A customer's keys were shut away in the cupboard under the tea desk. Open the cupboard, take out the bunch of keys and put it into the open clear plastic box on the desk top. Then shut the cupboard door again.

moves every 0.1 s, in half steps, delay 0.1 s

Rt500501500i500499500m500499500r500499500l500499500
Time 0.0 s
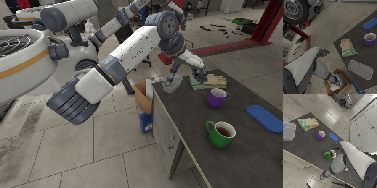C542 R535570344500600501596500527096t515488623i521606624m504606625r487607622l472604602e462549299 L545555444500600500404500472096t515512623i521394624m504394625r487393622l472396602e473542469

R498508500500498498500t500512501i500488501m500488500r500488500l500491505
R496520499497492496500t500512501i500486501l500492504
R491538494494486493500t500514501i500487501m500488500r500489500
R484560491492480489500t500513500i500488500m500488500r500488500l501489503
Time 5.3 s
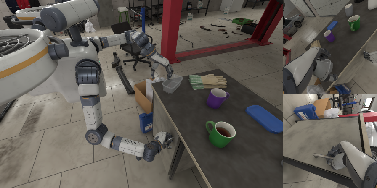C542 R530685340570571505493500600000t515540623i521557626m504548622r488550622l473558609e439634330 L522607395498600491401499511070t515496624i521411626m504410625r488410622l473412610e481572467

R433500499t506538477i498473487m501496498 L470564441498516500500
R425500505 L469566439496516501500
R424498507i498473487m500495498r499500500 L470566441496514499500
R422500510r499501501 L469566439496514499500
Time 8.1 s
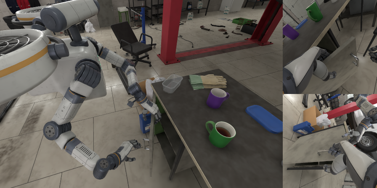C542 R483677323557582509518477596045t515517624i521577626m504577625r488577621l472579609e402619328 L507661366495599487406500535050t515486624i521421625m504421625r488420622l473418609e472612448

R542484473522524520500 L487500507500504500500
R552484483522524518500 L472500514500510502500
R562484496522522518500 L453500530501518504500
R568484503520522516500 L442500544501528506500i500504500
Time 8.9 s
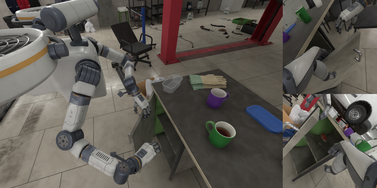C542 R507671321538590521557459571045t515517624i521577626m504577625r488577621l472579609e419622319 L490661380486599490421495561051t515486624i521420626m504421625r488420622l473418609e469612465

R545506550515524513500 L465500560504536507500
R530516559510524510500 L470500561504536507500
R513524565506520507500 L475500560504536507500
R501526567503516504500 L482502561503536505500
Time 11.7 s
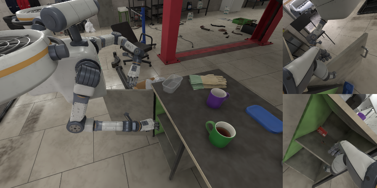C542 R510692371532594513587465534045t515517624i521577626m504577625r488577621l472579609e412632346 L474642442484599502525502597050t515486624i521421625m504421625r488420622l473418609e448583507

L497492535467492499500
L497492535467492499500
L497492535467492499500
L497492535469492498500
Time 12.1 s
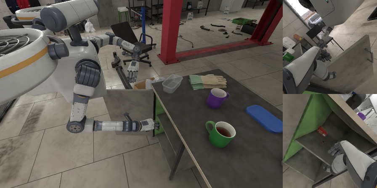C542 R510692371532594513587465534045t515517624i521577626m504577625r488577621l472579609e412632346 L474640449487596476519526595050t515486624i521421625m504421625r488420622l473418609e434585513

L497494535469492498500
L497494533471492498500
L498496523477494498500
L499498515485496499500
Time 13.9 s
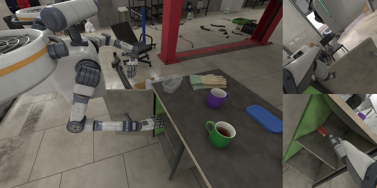C542 R510692371532594513587465534028t559602575i527641599m504648608r483641602l462618590e412632346 L473638456493587451513550586050t515486624i521421625m504421625r488420622l473418609e424586514

Rt489485516i502476519m501403499r505422513l506456515
Rt480480516i502473518m501405457r507400473l514424492
Rt478484509m500445442r506430444l515433459
Rt486491505i500491504m500486462r502476447l515468451
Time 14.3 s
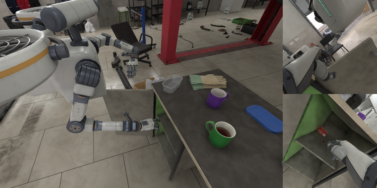C542 R510692371532594513587465534000t538582593i529613620m505541580r490538583l474541584e412632346 L473638456493587451513550586050t515486624i521421625m504421625r488420622l473418609e424586514

Rt495497501m500499488l505497473
Rt500498501m500500494l500500493
Rt500499500i500499501m500501495r500500498l500500498
R500508500t500499500l500500498e500510500 L500508500e500504500
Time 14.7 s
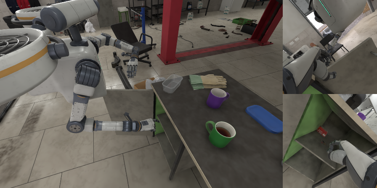C542 R510692371532594513587465534000t533579595i529611621m505540565r490538559l478537556e412632346 L473638456493587451513550586050t515486624i521421625m504421625r488420622l473418609e424586514

R500522500e500524500 L500522500e500518500
R500536500t499500500e500536500 L500536500e500536500
R500548500e504542497 L500548500e500544500
R502552500e505544495 L500552500e502546500
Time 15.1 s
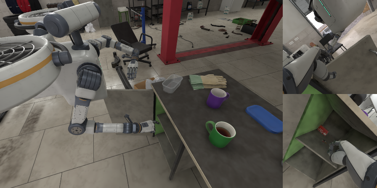C542 R510698371532594513587465534000t533578595i529610622m505540564r490538559l478538555e412637345 L473644456493587451513550586050t515486624i521421625m504421625r488420622l473418609e425590514

R502548500e504542497 L500548500e502544500
R500540500e500540500 L500542500e500540500
R498540500e498540500 L500540500e500540500
R498540500e498542500 L500540500e498542500
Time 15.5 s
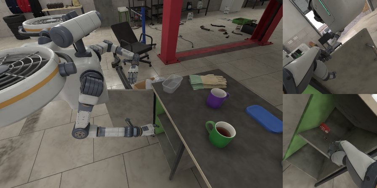C542 R510709371532594513587465534000t532578595i529610622m505540564r490538559l478538555e413648345 L473656456493587451513550586050t515486624i521421625m504421625r488420622l473418609e425602514

R500542500e500542500 L500540500e498542500
R500540500e500542500 L500538500e500540500
R500530500e495542505 L500532500e498536500
R500514500e495528507 L500516500e496524501
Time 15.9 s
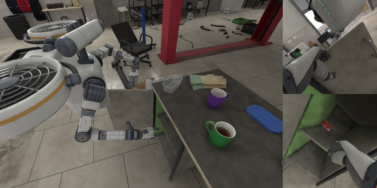C542 R510717372532594513587465534000t532578595i529610622m505540564r490538559l478538555e413655345 L473663456492587451513550586050t515486624i521421625m504421625r488420622l473418609e425609514

Re499510504
hold
R500502500
hold
hold
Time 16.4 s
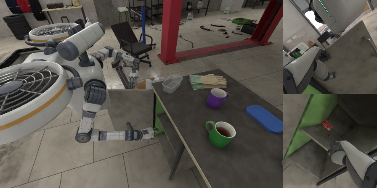C542 R510718371532594513587465534000t532578595i529610622m505540564r490538559l478538555e412658346 L473664456493587451513550586050t515486624i521421625m504421625r488420622l473418609e424612514

R511502504
R524504509500502502500e521512512
R545508520499504504500e540522525
R565510528497506505500e560528535
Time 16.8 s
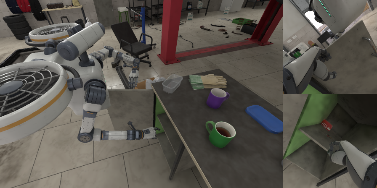C542 R513719373531594513588466533000t532578595i529610622m505540564r490538559l478538555e414660347 L473664456493587451513550586050t515486624i521421625m504421625r488420622l473418609e425612514

R576512532497506505500e571528537
R578512531499506506500e576524534
R580510533497508507500e580518531
R578510533497508505500e581510528
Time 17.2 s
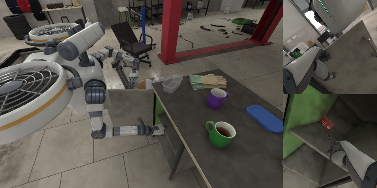C542 R532722381527596509591472529000t532578595i529610622m505540564r490538559l478538555e433666356 L473664456493587451513550586050t515486624i521421625m504421625r488420622l473418609e424612514

R576512532499506504500e583504526
R578512533499506504500e586498523
R578510533497506505500e590492523
R580510531497508505500e591484528
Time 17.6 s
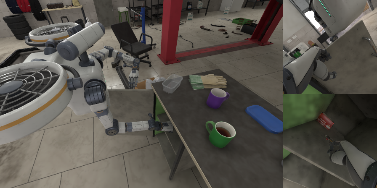C542 R547724387524597507593475525000t532578595i529610622m505540564r490538559l478538555e447667360 L473664456493587451513550586050t515486624i521421625m504421625r488420622l473418609e425612514

R579512529497508507500
R578512531499508506500
R565508528499506504500e586460530
R544506518e565464518
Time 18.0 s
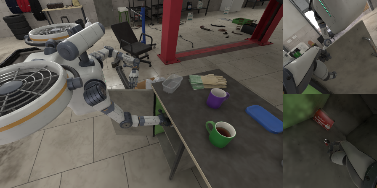C542 R563726394519598505596480520000t532578595i529610622m505540564r490538559l478538555e468661368 L473664456493587451513550586050t515486624i521421625m504421625r488420622l473418609e425612514

R524504507498502500500e537476511
hold
hold
hold
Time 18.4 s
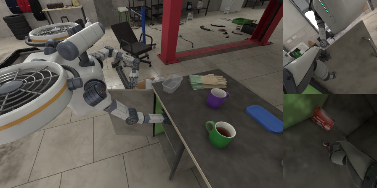C542 R568727396519598503596481519000t532578595i529610622m505540564r490538559l478538555e477656371 L473664456493587451513550586050t515486624i521421625m504421625r488420622l473418609e425612514

R500500500
hold
R504504501500502502500
R506506501501502504500
R506506501499502504500
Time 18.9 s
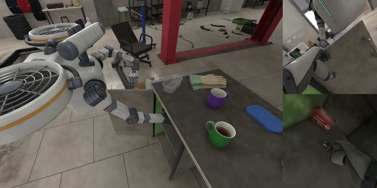C542 R568728396518598504597482518000t532578595i529610622m505540564r490538559l478538555e478655371 L473664456493587451513550586050t515486624i521421625m504421625r488420622l473418609e425612514

R504508499499502504500
R504508501
R502510500
R500510500
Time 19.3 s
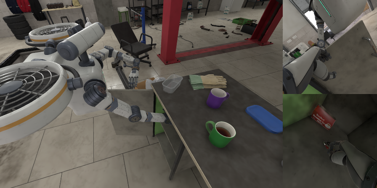C542 R569729397516599503597484517000t532578595i529610622m505540564r490538559l478538555e482652372 L473664456493587451513550586050t515486624i521421625m504421625r488420622l473418609e425612514

R502508500
R500508498
R500508498
R500510498i500500499e527474501
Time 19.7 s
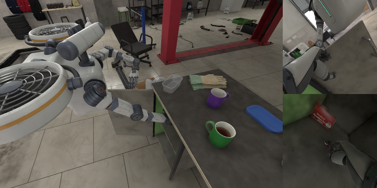C542 R569731397516599503597483517000t532578595i529610621m505540564r490538559l478538555e485649373 L473664456493587451513550586050t515486624i521421625m504421625r488420622l473418609e425612514

R498498500e492506500
Ri500498500e479520498
Ri500499501
hold
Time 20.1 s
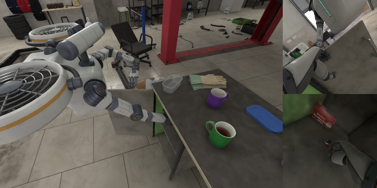C542 R569731397516599503597484517000t532578595i529610621m505540564r490538559l478538555e485649373 L473664456493587451513550586050t515486624i521421625m504421625r488420622l473418609e425612514

hold
hold
R500502500
R500508498
R500510498
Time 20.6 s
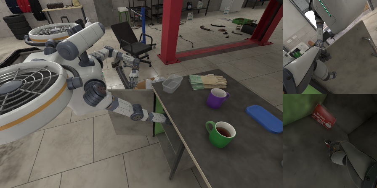C542 R569731397516599503597483517000t532578595i529611621m505540564r490538559l478538555e487648373 L473664456493587451513550586050t515486624i521421625m504421625r488420622l473418609e425612514

hold
R496506499
R491506498i499497501
R485506495
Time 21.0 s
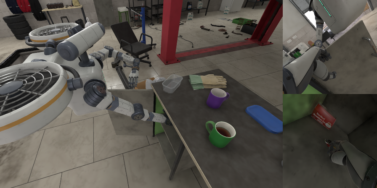C542 R569731397517598504597483517000t532578595i529612620m505540564r490538559l478538555e487648373 L473664456493587451513550586050t515486624i521421625m504421625r488420622l473418609e424612514

R478504492i499496501
R470506492i499495502
R461506488i499495502
R454506485i499495502
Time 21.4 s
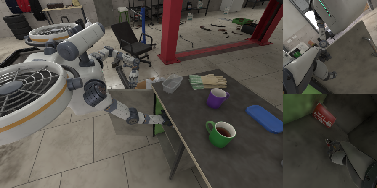C542 R565732395517599503597483517000t532578595i529612620m505540564r490538559l478538555e479655371 L473664456493587451513550586050t515486624i521421625m504421625r488420622l473418609e424612514

R452508483i499494502
R449508482
R447508482i500494502
R447508482499500504500i500493502
